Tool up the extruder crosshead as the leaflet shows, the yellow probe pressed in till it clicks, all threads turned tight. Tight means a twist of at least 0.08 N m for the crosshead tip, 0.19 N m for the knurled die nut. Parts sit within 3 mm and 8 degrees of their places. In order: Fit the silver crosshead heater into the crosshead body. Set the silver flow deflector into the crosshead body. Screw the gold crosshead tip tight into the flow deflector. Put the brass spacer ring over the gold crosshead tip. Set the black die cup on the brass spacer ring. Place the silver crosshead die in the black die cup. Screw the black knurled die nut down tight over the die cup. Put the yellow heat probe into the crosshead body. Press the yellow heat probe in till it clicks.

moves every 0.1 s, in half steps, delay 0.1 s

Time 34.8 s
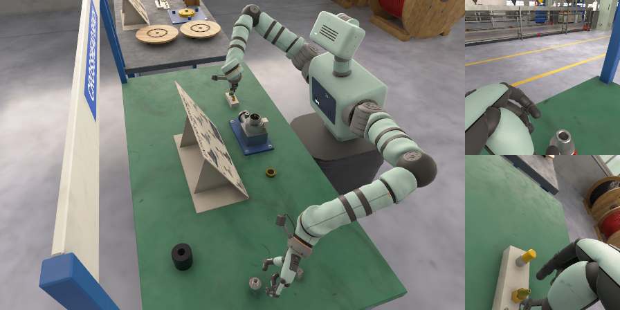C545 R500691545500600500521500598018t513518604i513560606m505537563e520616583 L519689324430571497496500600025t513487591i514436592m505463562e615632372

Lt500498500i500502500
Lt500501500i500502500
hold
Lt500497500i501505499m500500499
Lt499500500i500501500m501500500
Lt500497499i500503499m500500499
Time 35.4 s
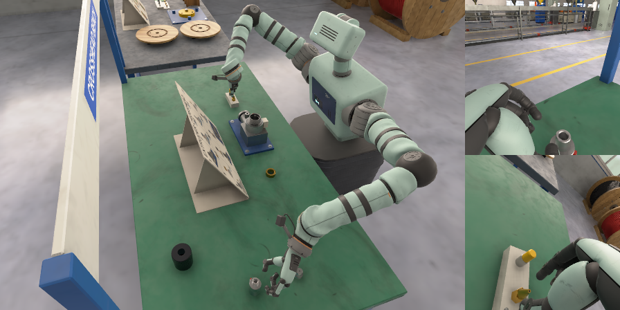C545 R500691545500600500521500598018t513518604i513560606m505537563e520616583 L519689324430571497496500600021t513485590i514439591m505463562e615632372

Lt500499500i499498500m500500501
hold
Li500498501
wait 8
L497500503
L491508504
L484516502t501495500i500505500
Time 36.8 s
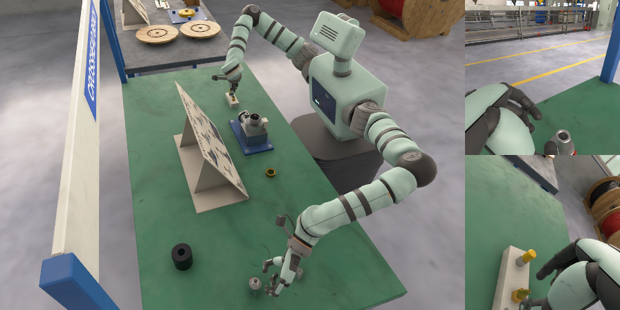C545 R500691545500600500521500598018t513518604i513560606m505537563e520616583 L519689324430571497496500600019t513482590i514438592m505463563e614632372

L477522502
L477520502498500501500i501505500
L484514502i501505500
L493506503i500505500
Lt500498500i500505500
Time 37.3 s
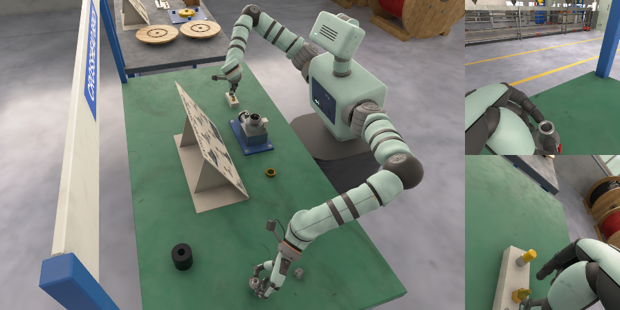C545 R500691545500600500521500598018t513518604i513560606m505537563e520616583 L513695324430571497496500600011t514478590i515444592m505463563e607634372

Lt500497500i500505500
Lt501496500i501505500
L501496502t500500499i500502498m500500499
Lt500497498i501505497m500500497
Lt500493496i501507495
Lm500500497
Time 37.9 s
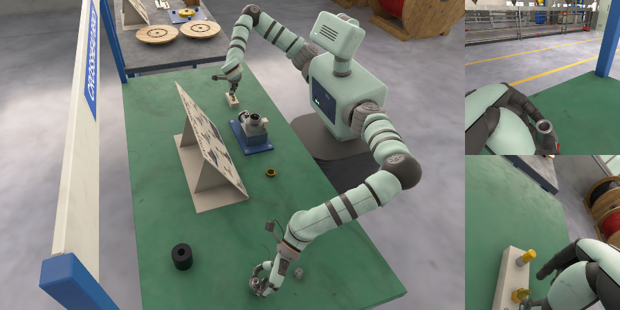C545 R500691545500600500521500598018t513518604i513560606m505537563e520616583 L513696324429571497496500600007t514476590i515449592m505463562e607634372

Lt501492497i502508496m500500497
hold
Lm500500497
hold
Lt501494498i500507497m500500497
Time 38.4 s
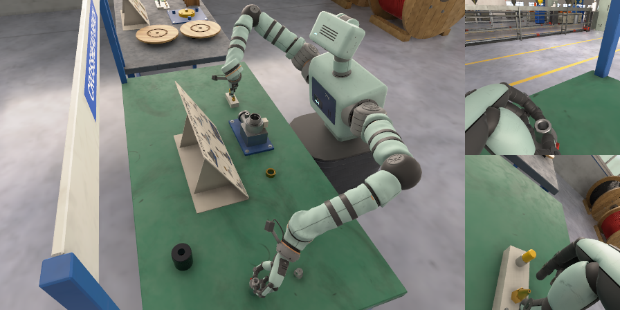C545 R500691545500600500521500598018t513518604i513560606m505537563e520616584 L513696324429571497496500600006t514475590i516450591m505463557e607634372

L503494503t501497499i500505498
Lt501498499i500504498m500500498
Lm500499499
hold
hold
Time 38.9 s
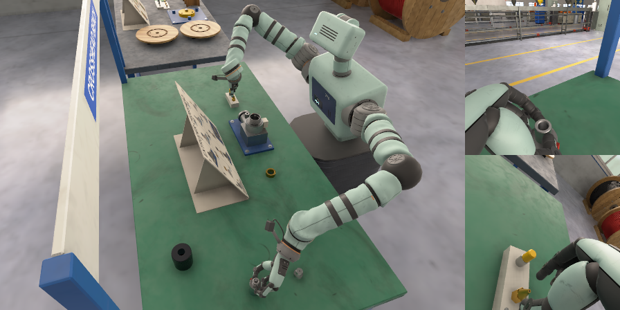C545 R500691545500600500521500598018t513518604i513560606m505537563e520616584 L513696324429571497496500600006t515475590i515449592m505463554e607634372

L503488503
L501482504
L501474508t500497499
L503468518
L505460535t500496498i501506498
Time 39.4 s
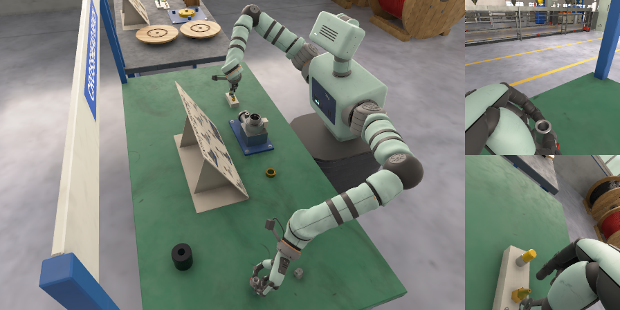C545 R500691545500600500521500598018t513518604i513560606m505537563e520616584 L513693324429571497496500600007t515475590i515449592m505462554e608633372

L506454554t500495497i501506497
L505448580500502500500t501494497i501507497m500500499
L505446603500504500500t501493497i501508496
L506448616500506500500
L505452620500508500500e509482507
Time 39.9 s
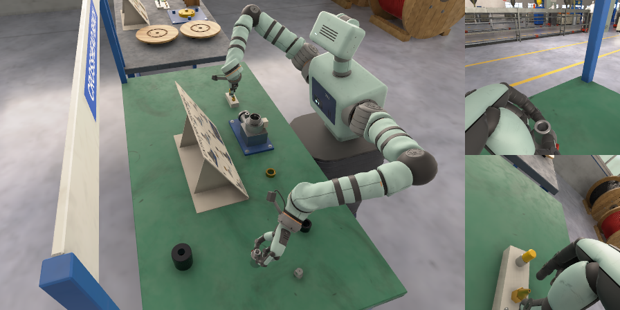C545 R500691545500600500521500598018t513518604i513560606m505537563e520616584 L514682341429571498497500600006t514475590i515450592m505462553e616630373

L506456622502510499500
L505460624502512499500
L506464626500512500500
L508466626499514498500
L508468626501514497500
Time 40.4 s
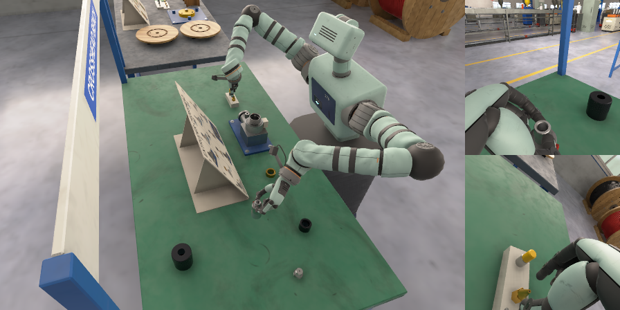C545 R500691545500600500521500598018t513518604i513560606m505537563e520617584 L515671374429570504506500600006t514475590i515450592m505462553e617626374

L506472626502514499500
L506474626500516500500e446460521
L506474626500516500500e437452531
L506476626502514499500
L506480628502514499500
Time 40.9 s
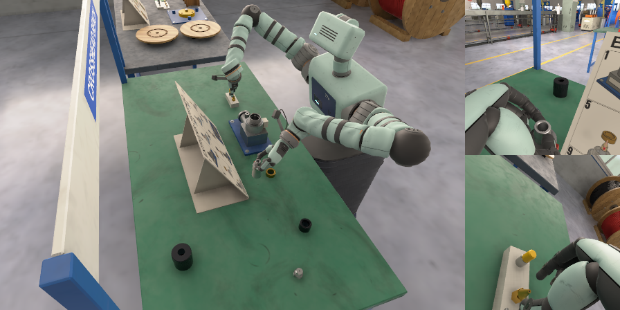C545 R500691545500600500521500598018t513518604i513560606m505537563e520616583 L517665408430571513519501598006t514475590i515450592m505462553e605617379

L506482628500514500500
L506482626500514500500
L506484628501512497500
L508486628502510499500
L507490624500508500500e427466599
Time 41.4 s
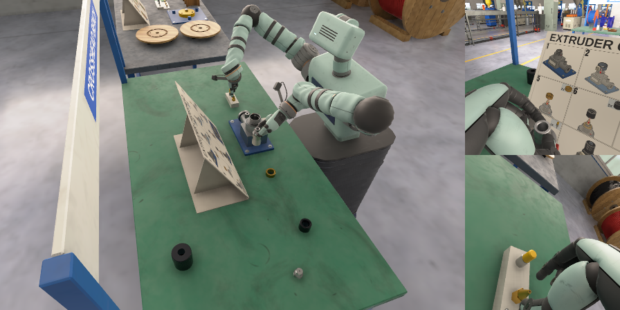C545 R500691545500600500521500598018t513518604i513560606m505537563e520616583 L518661443433571521530500595006t514475590i515450592m505462553e584604395

L508494615500506500500e435474600
L507496596502504499500e451486583
L507498579502504499500
L506500560
L505498547
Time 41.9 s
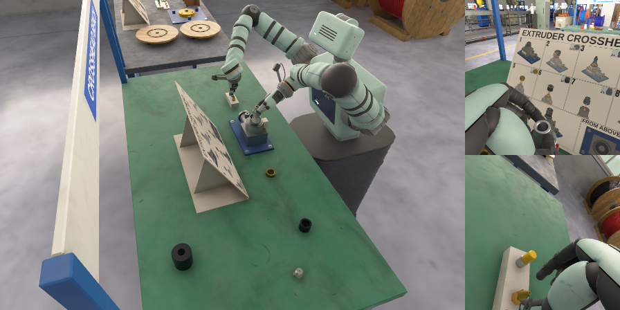C545 R500691546500600500521500598018t513518604i513560606m505537563e520616584 L520660472434571524534501594006t514475590i515450592m505462553e568597420

L505500535
L505498524
L502496512
hold
hold
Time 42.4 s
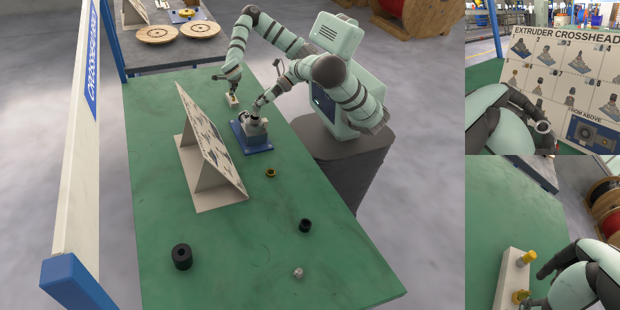C545 R500691546500600500521500598018t513518604i513560606m505537563e520616584 L520661481434571524534500594006t514475590i515450592m505462553e565597429

hold
hold
L504496499
L505498496
hold
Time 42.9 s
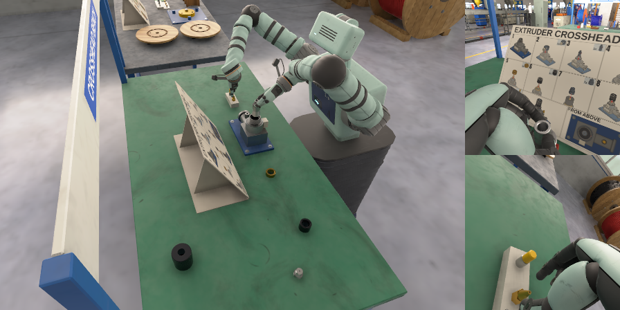C545 R500691546500600500521500598018t513518604i513560606m505537563e520616584 L520661481434571524535500594006t514475590i515450592m505462553e565597429

L503496497
hold
hold
R506508500500502500500 L500502500499500498500
R510520503500504500500t500504500i500496500 L498508501
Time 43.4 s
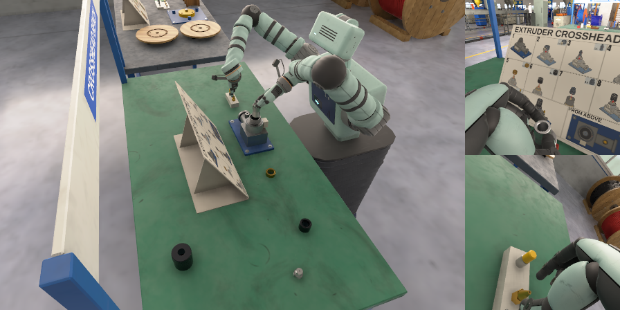C545 R500691546500600500521500598018t513518604i513560606m505537563e520616584 L520661480434571524535500594006t514475590i515450592m505462553e565597429

R510530503500504500500t500506500i500494500 L498512501
R507534502500504500500i500494500 L502514499
R505528502t500505500i500493500 L504520499
R504518500t500504500i501494500 L504524499
Rt500499500i501493500 L504532499
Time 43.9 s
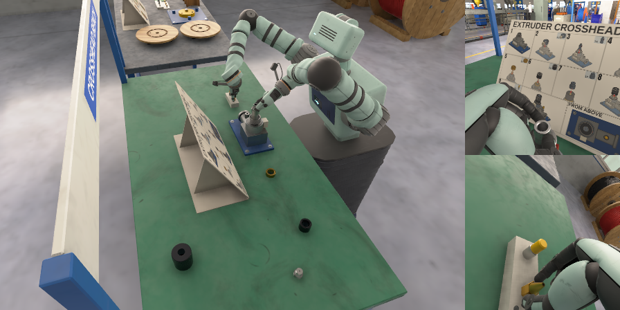C545 R501699546500600500525500597009t513524605i513554606m505537563e517621584 L519666481435572524535500594006t514475590i515450592m505462553e562599430

Ri501492500 L504538499
R502506499i501492499 L502532499
Rt500503499 L502520499499500498500
Rt500508498i501490496m500500499 L502516499
Rt501513497i502486494m500500497 L502514499
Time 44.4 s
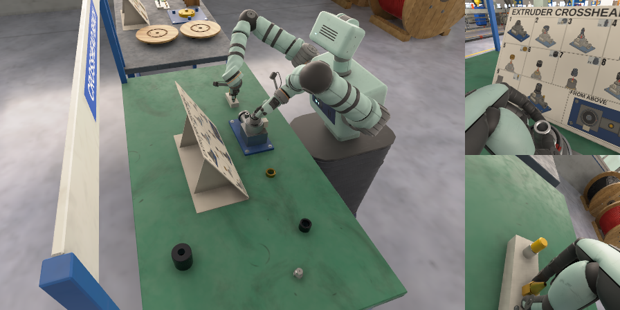C545 R501700547500600500525500597008t513523605i514549607m505537563e517621583 L519675480435572524535500594006t514475590i515450592m505462553e558604433

Rt501516496i503484493 L502506499
Rm500500497
Rm500500497 L502500499
hold
Rt503517494i500483492m500500497 L502502499t501495498i501506497
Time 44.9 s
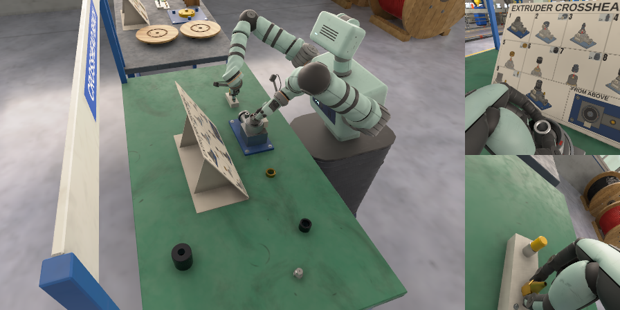C545 R502700546500600500525500597004t512525604i517546606m505537559e517622583 L519677480435572524535500594006t515474590i515450592m505462553e557605434

R497498499t504519494i500482492 Lt500498499i500502499
R499490498t504519493m500500498 L502498499t500501500i500499500
R503476497t504520493m500500498 L507486497t500502500
R506462493m500500498 L512474493t500502500i500498500
R509448479500490500500 L512468487t500503500i500498500
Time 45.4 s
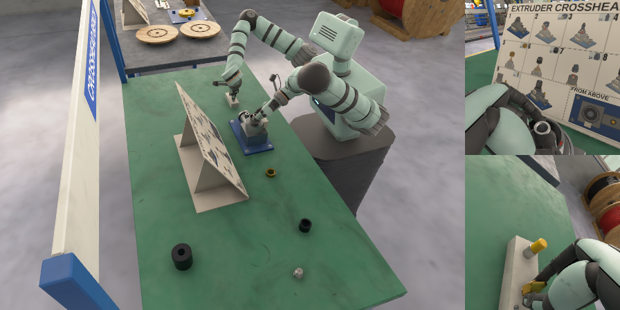C545 R501698546500600500525500597004t513525604i513547606m505537555e518621583 L520676480435572524535500594008t515476590i515448592m505462553e557604433

R514438463500478500500 L510470475501498502500t499503500i499496500m500500501
R517438450500460500500i504481491m500501498 L501472448501496502500t499508501i499491499m500501504
R517444444500444500500 L493474421500494500500t499505500m500500505
R516454447500436500500 L496472407499486498500m500500505
R516462451500434500500 L503468402499478498500m500500505
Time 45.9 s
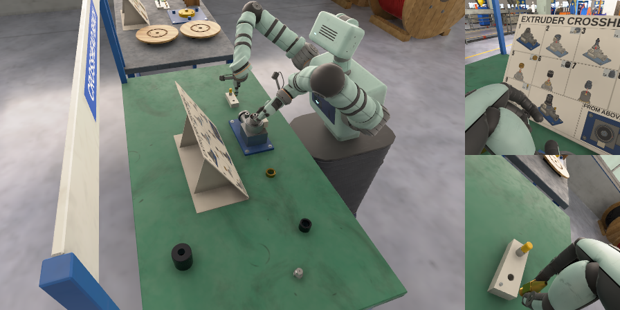C545 R504683536500600499496501600004t514525604i513547606m505538553e521610577 L520669469434572522532500595019t514483591i514440591m505463556e565600421

R516468458500434500500 L510464404498472501500m500501504
R515472460501434502500 L514462407498468501500
R513474461498434501500 L515464411499466498500m500500502
R513476461498434501500 L518466414499464498500m500500501
R512480463500436500500 L519466416499462498500
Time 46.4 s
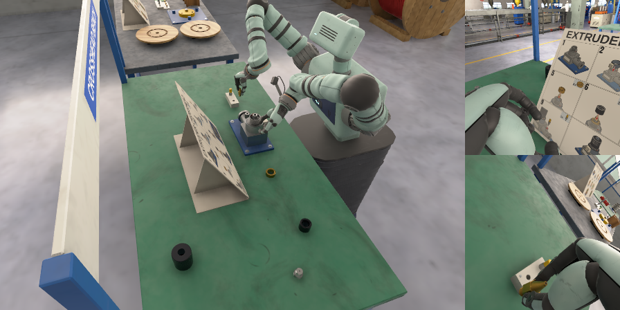C545 R508675524500600500437500577005t514525604i513547605m505538552e525602573 L522660442432573505507500600020t514483590i514439591m505464562e580598404

R512480463500434500500 L522466417499462498500
R514480463500434500500 L525466415499464498500
R513480461498436501500t501519493 L526466413499464498500
R513482461497436499500 L529468408497466499500
R515484460499434498500 L531470407497472499500e551524459
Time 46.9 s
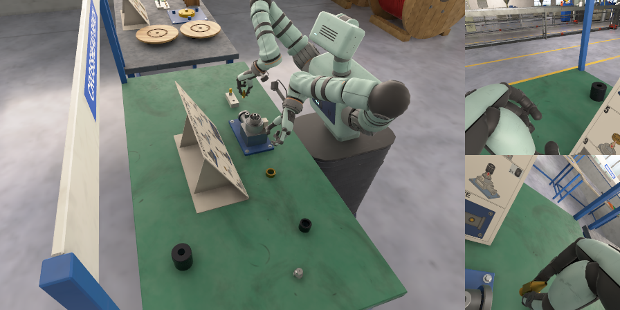C545 R511670513500600500403500525005t514525604i513547605m505538552e528601577 L528652418435574483474499597020t514483590i514438591m505463562e595597396

R514484458500434500500 L533478406500478500500e552538452
R514484454498434501500 L532490411500484500500e553544454
R515484449497434499500 L525498432e540538465
R516486447499436498500 L518506457e523532476
R516488442497440499500 L509502479e508516488
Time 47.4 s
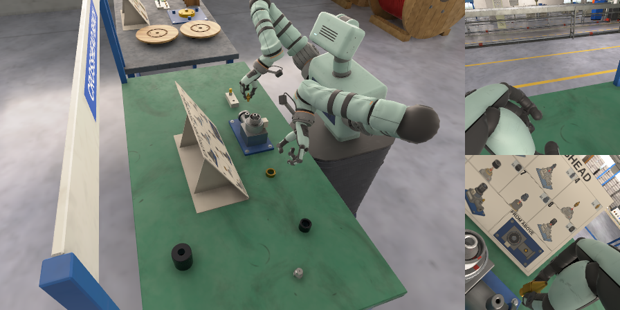C545 R514667500500600500407500462005t513525604i513547606m505538552e528604581 L536648394439575473458499591020t514483590i514438591m505463562e610607384

R519492439497448499500 L504498494498498501500e497504499
R518494442497462499500 Le494500502
R516500447499478498500
R512502459499490498500
R510502470
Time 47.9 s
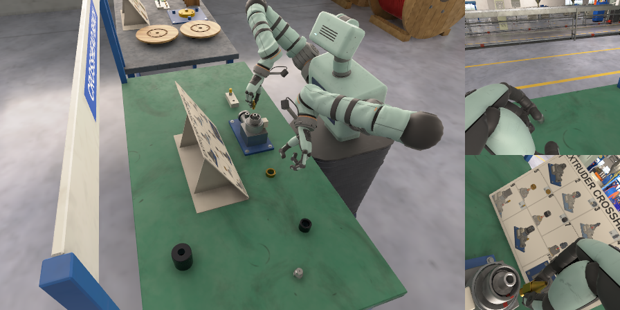C545 R519665484500600500431500427005t513525604i513547606m505538552e523605573 L537649391440574471457500590020t514483590i514438591m505463562e612609382

R508502486498500501500
hold
hold
L501498504
hold
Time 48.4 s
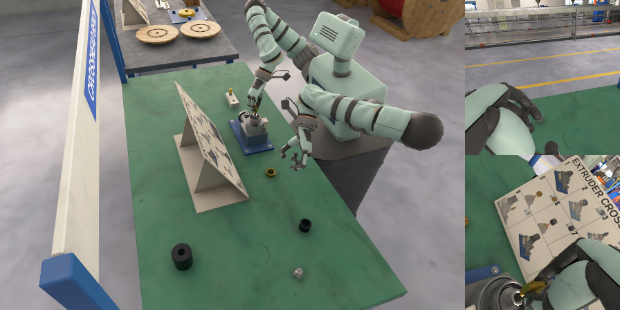C545 R520666479500600500432500426005t513525604i513547606m505538552e522605569 L537649390440574471457500590020t514483590i514438591m505463562e612609382

R501502504
R500508504
R500512504
R501514504
R503512501
